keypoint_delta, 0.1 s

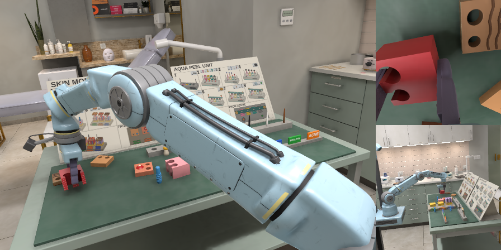R -354 352 653, -11 99 -6, -53 -1 85, 53. Camera 409, -2 34 94, 100 7 0

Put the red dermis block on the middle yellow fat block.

R539489511518500514494500471
